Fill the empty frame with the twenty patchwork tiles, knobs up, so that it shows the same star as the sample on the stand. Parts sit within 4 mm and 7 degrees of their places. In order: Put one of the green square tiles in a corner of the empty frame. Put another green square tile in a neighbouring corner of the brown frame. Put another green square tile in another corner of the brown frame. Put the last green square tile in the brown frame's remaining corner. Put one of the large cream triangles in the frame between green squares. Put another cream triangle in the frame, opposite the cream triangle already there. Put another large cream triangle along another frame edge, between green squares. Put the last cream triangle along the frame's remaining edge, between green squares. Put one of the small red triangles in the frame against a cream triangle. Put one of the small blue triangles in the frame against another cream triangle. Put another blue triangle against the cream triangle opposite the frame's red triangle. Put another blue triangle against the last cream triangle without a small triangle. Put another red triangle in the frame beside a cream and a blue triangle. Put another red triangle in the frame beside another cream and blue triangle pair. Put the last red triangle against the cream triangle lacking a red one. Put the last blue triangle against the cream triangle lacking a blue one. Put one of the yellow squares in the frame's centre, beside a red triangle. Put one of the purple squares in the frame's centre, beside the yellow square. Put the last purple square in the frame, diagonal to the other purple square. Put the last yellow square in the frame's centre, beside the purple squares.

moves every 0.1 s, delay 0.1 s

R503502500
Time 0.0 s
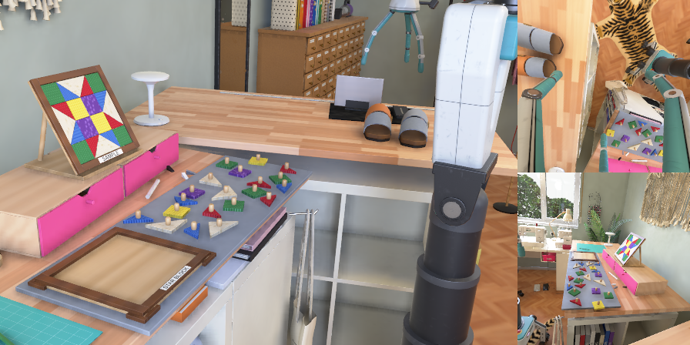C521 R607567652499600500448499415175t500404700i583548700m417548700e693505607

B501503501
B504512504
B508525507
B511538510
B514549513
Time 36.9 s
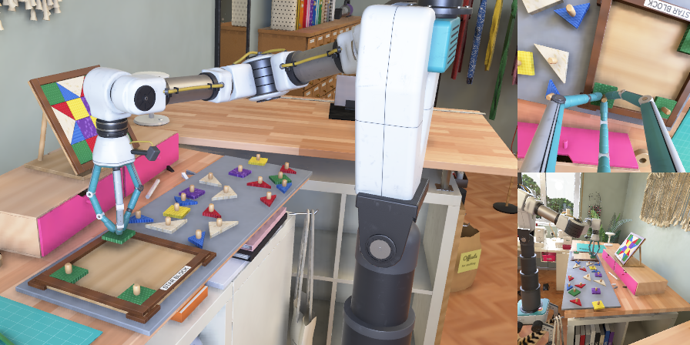C521 R436634507500600500437500422007t500490698i509505698m492505698e512563556

hold
hold
R501503498
R502506498500502500500
R502508499
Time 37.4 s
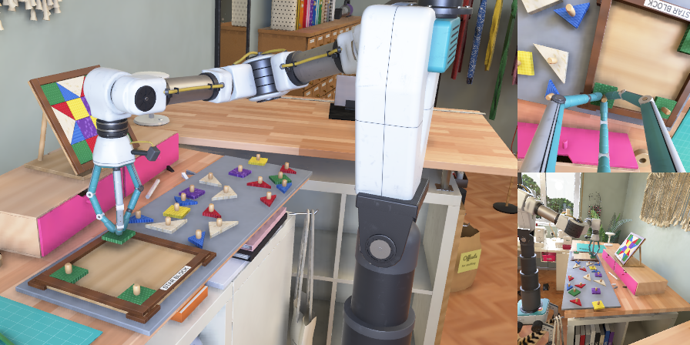C521 R436634507500600500437500422007t500490698i509505698m492505698e512563556

R501509499
R500508500
R500507500
R500506501
R500505501
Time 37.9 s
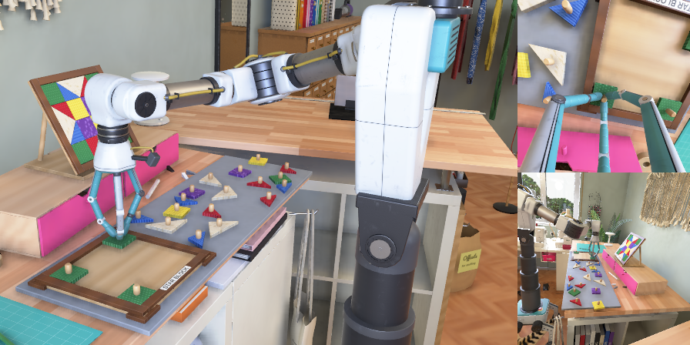C521 R436637507500600499435500424007t500490698i509505698m492505698e512565556

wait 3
Rt500507498i489494496m511494496
Rt500501500i499500500m500500501
Rt500499500i501500500m499500500
Rt500498500i501501500m499501500
Rt500498499i501501499m499501499
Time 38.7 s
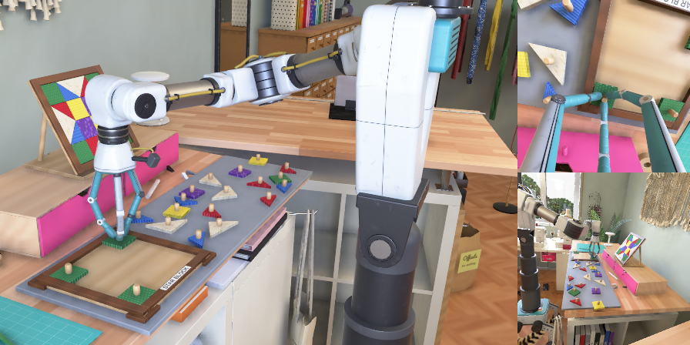C521 R436638508500600499436500424010t500489698i510506699m490506699e513565556

Rt500497500i502501500m498501500
Rt500494500i505503500m494503500
Rt500494501i505503501
Rt500496501m496502501
Rt500498501m498501501
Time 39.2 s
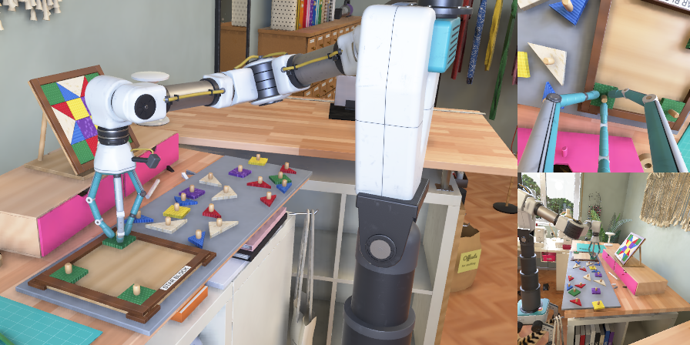C521 R436638508500600499435500424022t500482698i515509699m485509699e513565556

hold
R500500497
R500498497i501500500m498501500
R500495497
R501488498m499500500
R503478500e503486511
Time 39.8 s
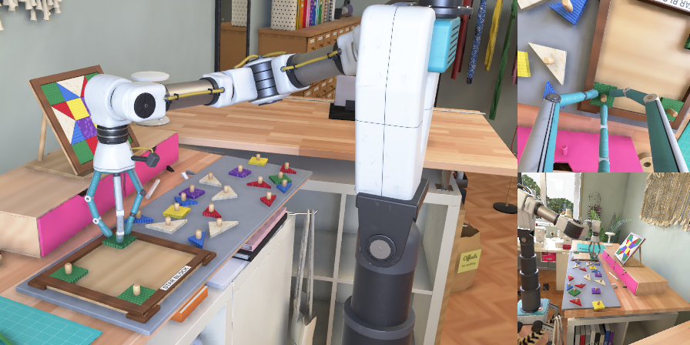C521 R436637507500600499435500424027t500481699i517510699m482510700e512565556

R508474507501499500500e509483518
R517476517501498500500m501500500e519484527
R528485529500497499500e532488536
R538492540500496499500
R544497547500495499500
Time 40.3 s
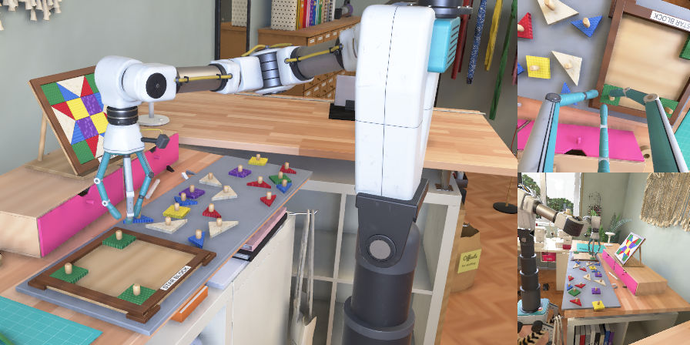C521 R442629513500600500437500422027t500481699i517510699m483510699e516560561

R547500550500494499500
R548500551500494500500
R548500551500494500500
R548500551501494499500
R548501551501494499500
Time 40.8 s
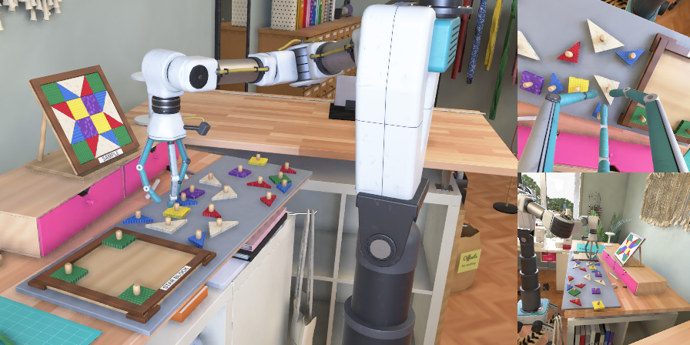C521 R460628534499600499443499418027t500481699i517510699m483510699e536558577

R548501551501494499500
R548501551500495499500e566480524
R548500551500495499500
R548500552500494499500
R548500551500494500500
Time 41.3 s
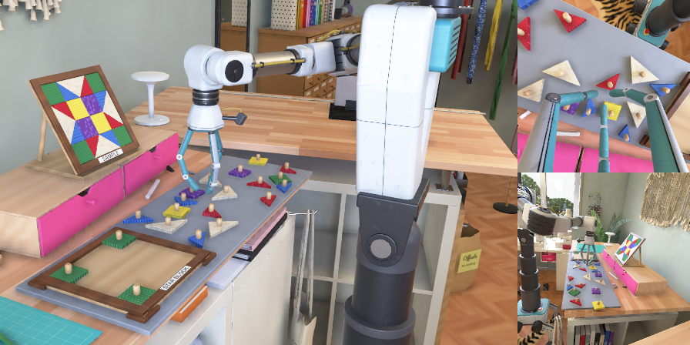C521 R479628555500600500450500414027t500481699i517510699m483510699e561552587

R548500552501494500500
R548500551501494500500
R548501551501495499500
R548500552500495499500
R548500552500495499500
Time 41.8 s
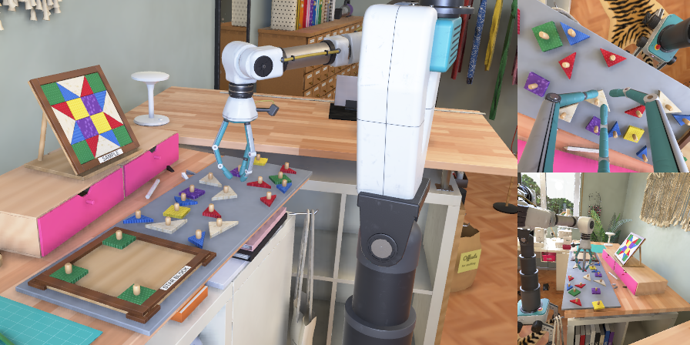C521 R498628576500600500457500410027t500481699i517510699m483510699e586544590

R548500552500494500500
R548500552501494500500
R547501550501494500500
R545502547501495499500
R537503539501496499500
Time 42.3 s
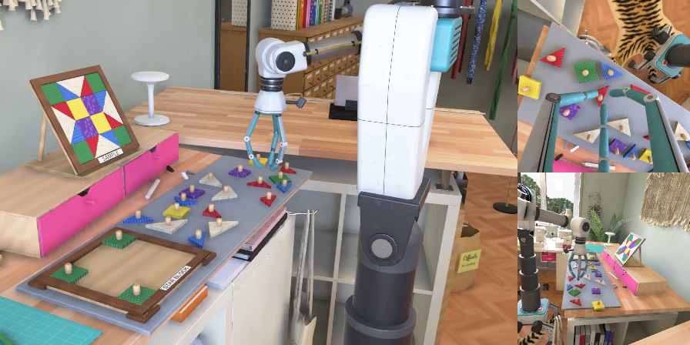C521 R516628597500600500464500407027t500481699i517510699m483510699e606535588

R526506526500497500500
R515507515
R507506506
R503504501
hold
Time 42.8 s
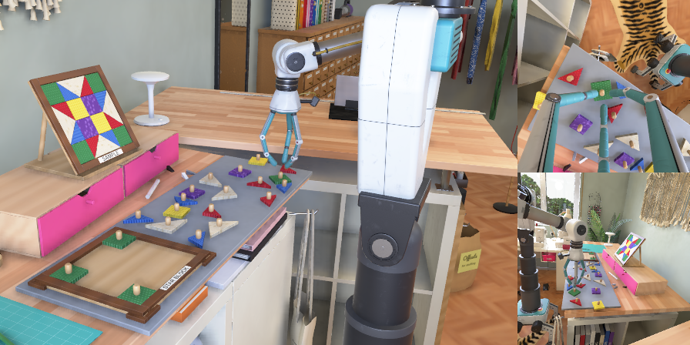C521 R525630607500600499467499405027t500481699i517510699m483510699e614531585

hold
hold
R499507500
R498514502
R498520502
R499522500t500502500i498499500m502498500
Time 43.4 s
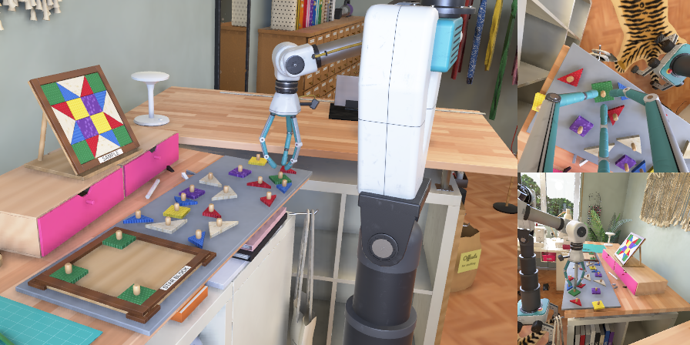C521 R525633607500600500467499406027t500481699i517510699m483510699e613531585

R501519499t500504500i496498500m504497500
R501514498t500504500i496498500m504497500
R501509498t500504500i496498500m504498500
Rt500504500i496498500m504498500
Rt500501500i499500500m501500500
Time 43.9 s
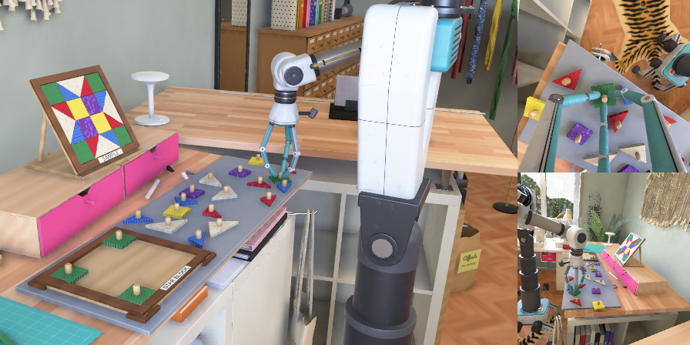C521 R524639608500600500467500406015t500486699i512507699m488507699e611533586

Rt500506498i492496497m508495497
R501501498t500513495i483490493m517490493
Rt500519492i475486488m525486488
Rt500520492i475486488m526486487
Rt500518493i476486488m525486488
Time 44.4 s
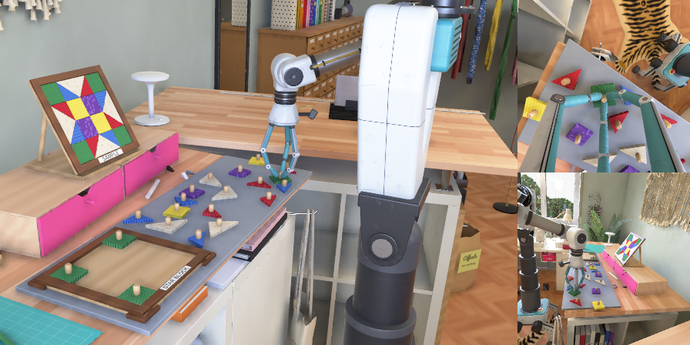C521 R524639608500600500467500406007t500490698i509505698m492505698e611533586

R501500498
R501496498
R501490497
R500479496
R498471492501501499500
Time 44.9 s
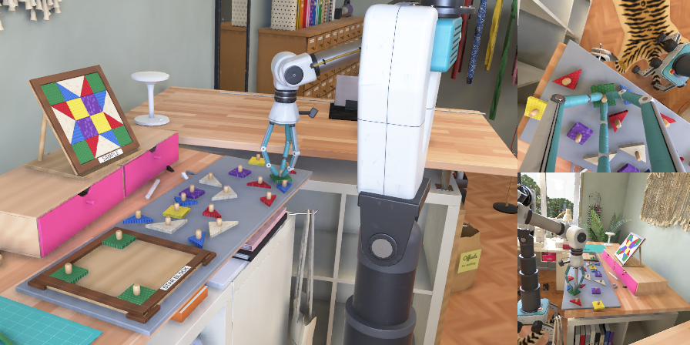C521 R524637608500600500467500406007t500490698i509505698m492504698e612533586

R493471481501503499500
R486477468500506499500
R479487452500509500500
R473494441500511500500
R471498434500512500500
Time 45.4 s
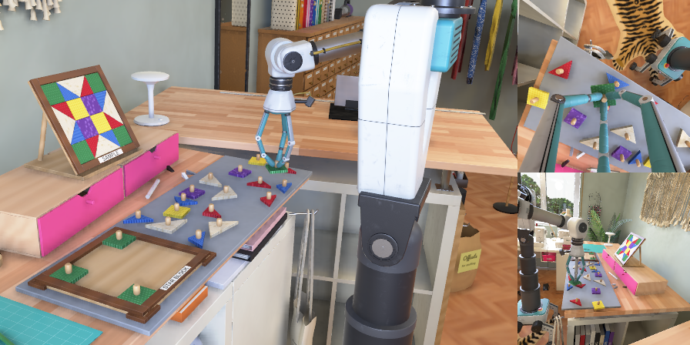C521 R520628598500600500461500408007t500490698i509505698m492504698e611532586

R469500431500512500500e463519509
R469501430499512500500
R468501430499512500500
R469501430499513499500
R469501430500513499500
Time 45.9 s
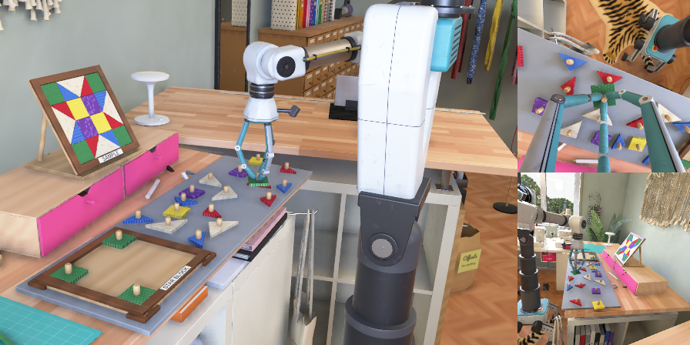C521 R507628571500600500446500416007t500490698i509505698m492504698e598540589

R469501429500513500500e449522501
R469501429500513500500
R470501429500512500500
R470501430500512500500
R470501430500512500500t500517494m525487488
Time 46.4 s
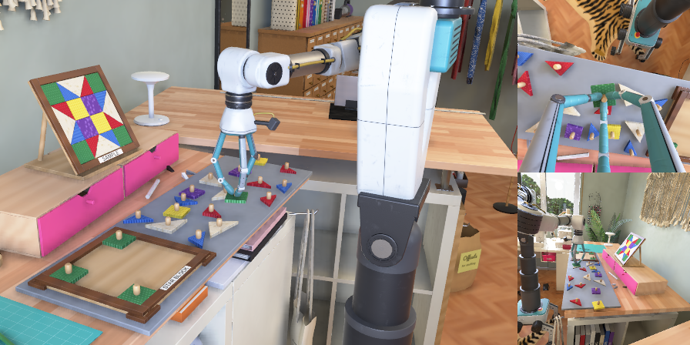C521 R495628545500600500432500426007t500490698i509505698m492504698e575550589

R469501429500513500500
R469501429499513500500e443518479
R469501429500513500500e444515477
R469501430500513500500
R470501430500513500500t500516494m524488488
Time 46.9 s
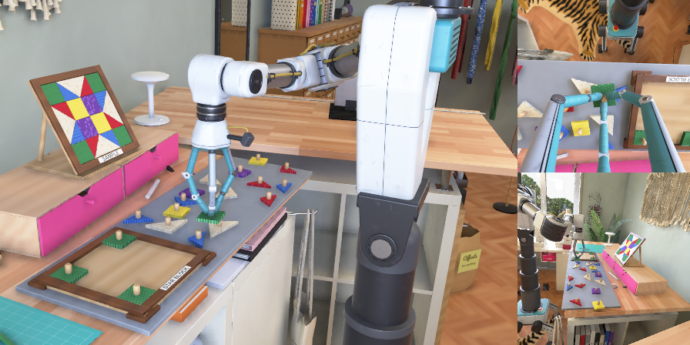C521 R482628518500600500420500439007t500490698i509505698m492504698e547561581

R471503434500512500500
R474506439500511500500
R481512454500508501500
R488517469499505501500
R495517483
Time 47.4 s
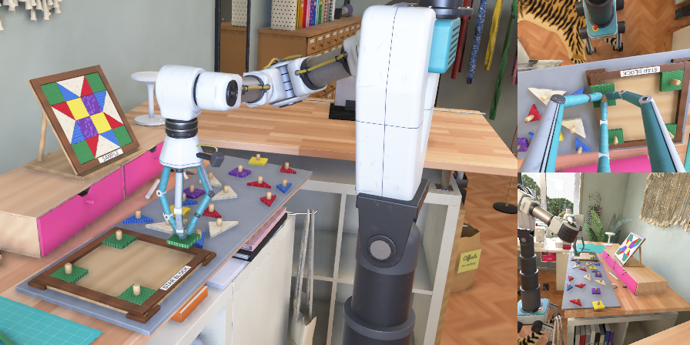C521 R471630495500600500412501452007t500490698i509505698m492505698e524567565

R498514492
R500509496
hold
hold
R501501498501500500500
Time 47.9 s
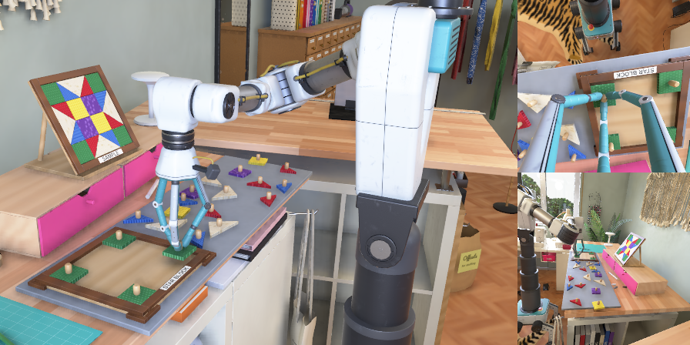C521 R470634492500600499412499453007t500490698i509505698m492505698e523571562

hold
hold
hold
R501503498500498499500
R502505498500497499500
R502508498500497499500
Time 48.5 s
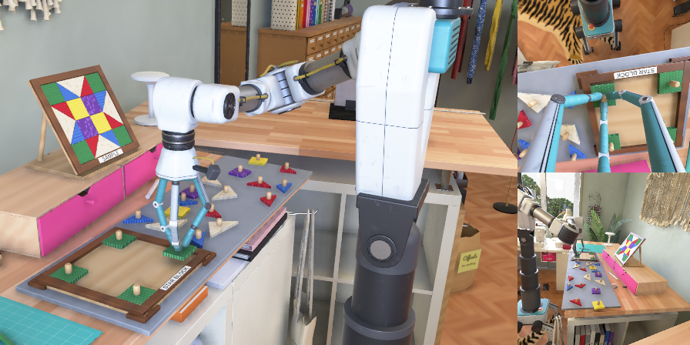C521 R470634492500600500412500453007t500490698i509505698m492505698e523571562

R502509498500498500500
R502509499
R503508499
R503506500
R503505499
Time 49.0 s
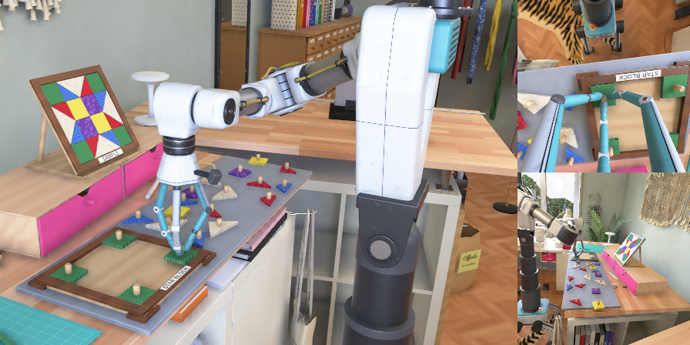C521 R471637492500600500413500450007t500490698i509505698m492505698e524572562

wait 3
Rt500512496i481489492m519491492
Rt500504499i494496498m507497498
Rt500499500i501500500m499500500
Rt500499500i501501500m499501500
Rt500498500i501501500m499501500
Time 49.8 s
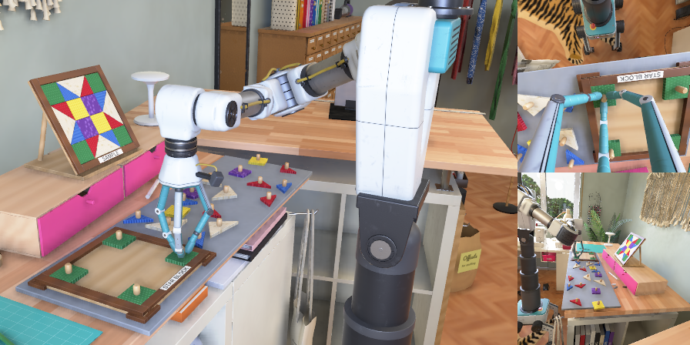C521 R471638493500600500413500450011t500489698i511506699m490506699e524572563

Rt500498500i502501500m499501500
Rt500495500i505503500m495503500
R501501498t500495501m494503500
Rt500495501i504502500
Ri502501501
Rm499501501
R500501498t500499500
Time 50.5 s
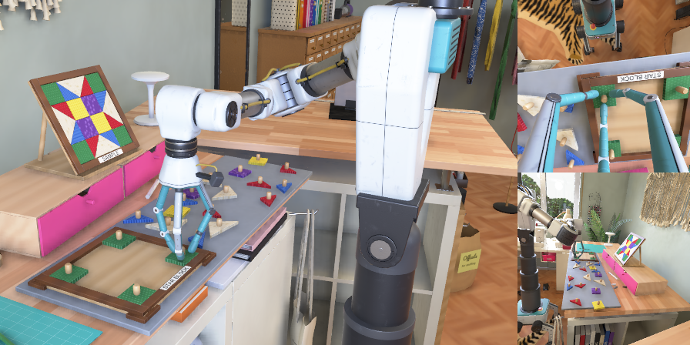C521 R471638493500600500413500450026t500481699i517510700m483510700e524572563

R500500497
R500497497
R500492498
R499483499
R498475503501499500500
R495475513
R491481525501497499500
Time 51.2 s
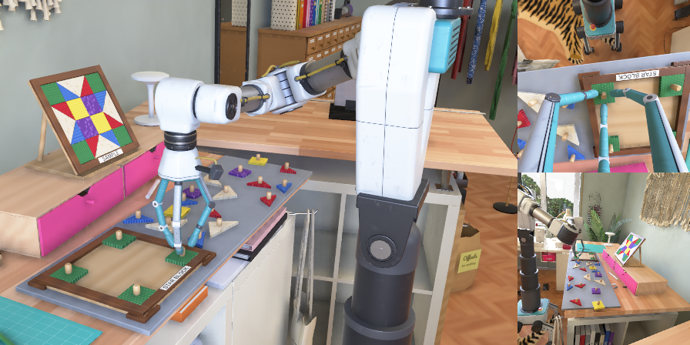C521 R471633493500600500413500450027t500480699i517510700m483510700e523570563

R487489539500496499500
R483495549500496500500e531478532
R481499555500496500500
R480500556500495500500
R481502554500495500500
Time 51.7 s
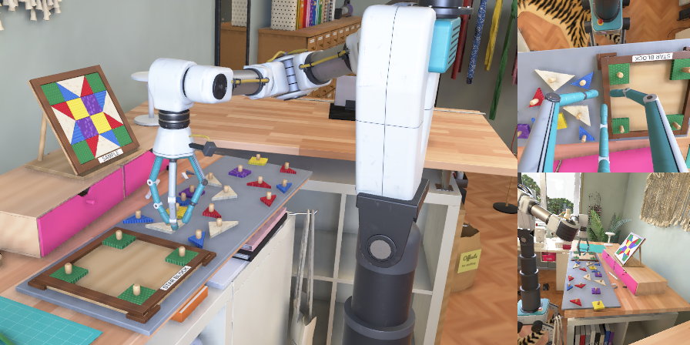C521 R466628508500600500416500446027t500480699i517510700m483510700e528563570

R482503550500496500500
R487505538501497500500
R492507524
R496507511
R498506503
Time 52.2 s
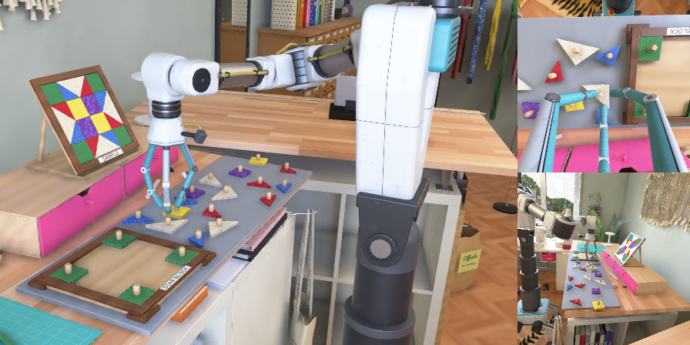C521 R459629527500600500419500442027t500480699i517510700m483510700e534560575

hold
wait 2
R501501498
hold
hold
R500507499
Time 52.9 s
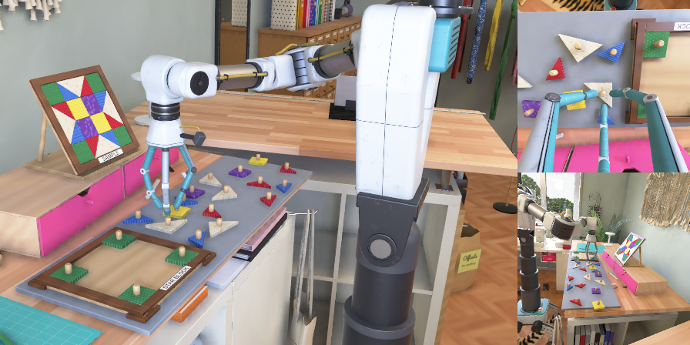C521 R459630528500600500419500442027t500480699i517510700m483510700e535560575

R500514500
R500520500
R500522499t500502501i497498500m503498500
R500519499t500507501i495497500m505497500
R501515498t500505500i495497500m505497500
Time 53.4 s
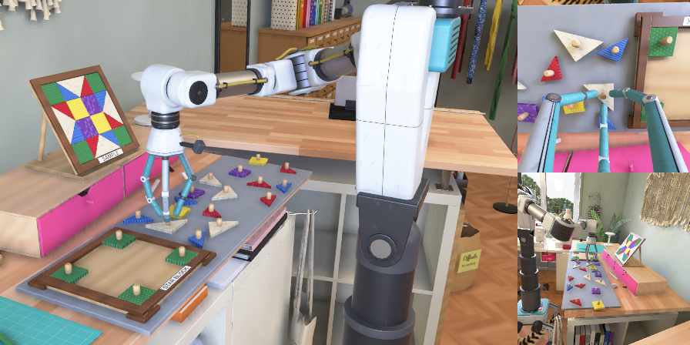C521 R459636529500600500419500442023t500482700i515509700m485509700e535562575

R501509498t500506500i495497500m505497500
R501505498t500506498i493496497m507496497
Rt500502500i498499500m502499500
Rt500504498i495497498m506496498
Rt500508497i490494496m511493496
Rt500510497i488493495m512493495
Rt500508497
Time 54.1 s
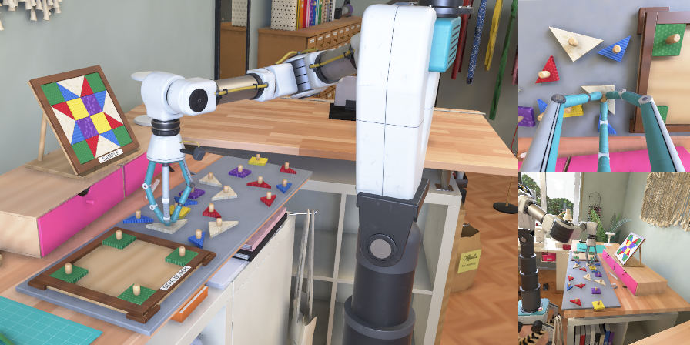C521 R459639529500600500419500442008t500490699i509505699m491505699e536564574

hold
R500500498i490494497m510494496
R500497498i490494496m511493496
R500491498500499500500t500509497i489493495m512493495
R500480497t500508497
R498471495500498500500
R492471487500494500500
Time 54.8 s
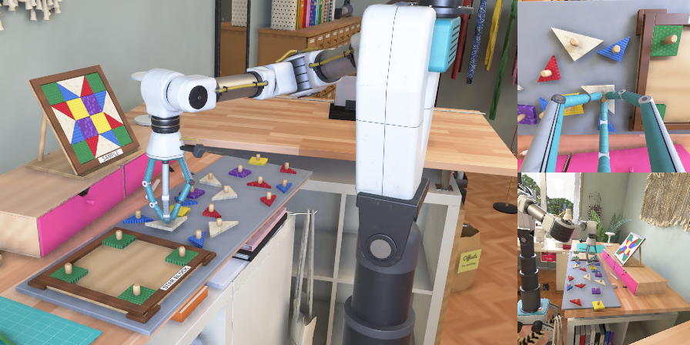C521 R458637529500600500419500441008t500490699i509505699m491505699e535563575

R485477478500489500500t500509497i488493495
R477487469500484499500t500510497i487493495m514492494e475490488
R472495462500480499500m514491494e470492483
R468498458500477500500
R467500456500476500500m513492494
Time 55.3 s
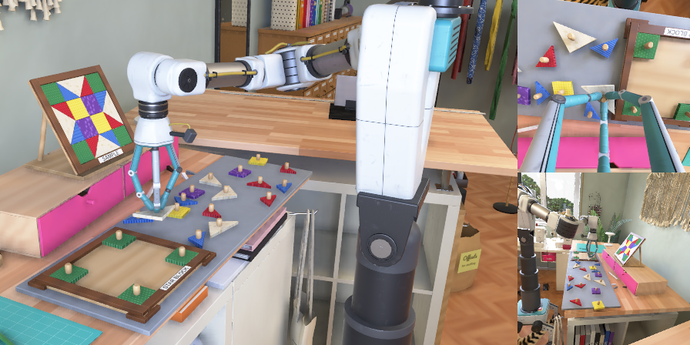C521 R452628521500600500429500430008t500490699i509505699m491505699e526559570

R467500456500476500500t500509497i488493495
R467501456500476500500
R467501456500476501500m512493495
R467501457500476501500
R469503459500477501500m512492495
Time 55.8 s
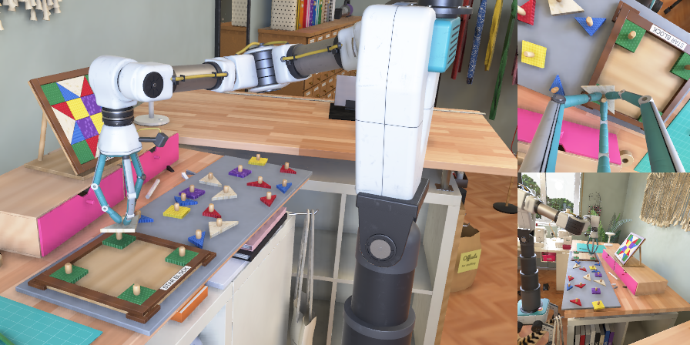C521 R439628504501600500456500410008t500490699i509505699m491505699e511558557

R472506462500479501500
R479512471500484501500
R486516480500490501500
R493516489
R498513495500498500500
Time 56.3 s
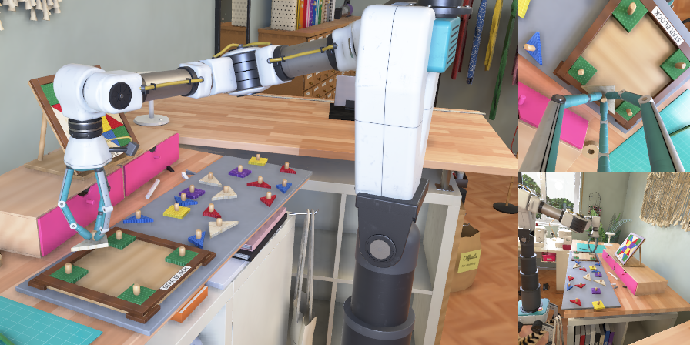C521 R428631491501600500480500402008t500490699i509505699m491505699e501558544

R500508497
R501505498
hold
hold
hold
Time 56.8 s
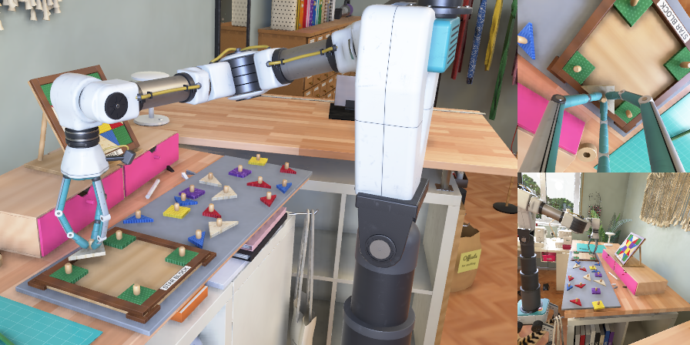C521 R427634490501600500482500402008t500490699i509505699m491505699e500560542

R501503499
R501506499
R501508499
R501509499
R501508499
R500507499
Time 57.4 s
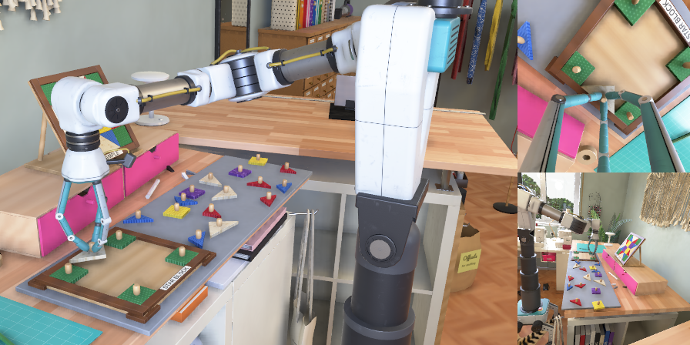C521 R427636491501600500482500402008t500490699i509505699m491505699e501561542

R500506499
R499505499
R500504499
hold
hold
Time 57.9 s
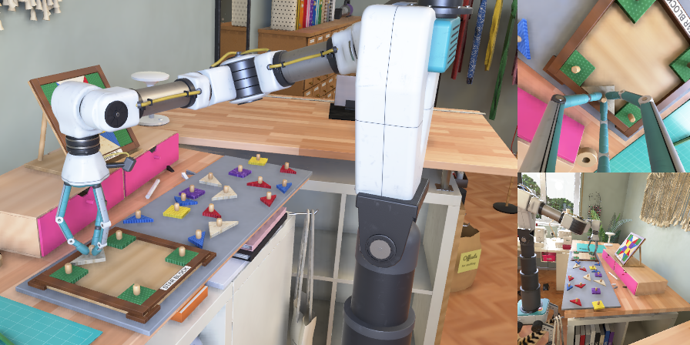C521 R427638491500600500482500402008t500490699i509505699m491505699e501561542

Rt500504499i494496498m506496498
Rt500499500i500500501m500500501
Ri501500500m499500500
Rt500499500i501501500m499501500
Rt500498500i501501499m498501499
Rt500497500i502501500m497502500
Rt500494500i507504500m492504500
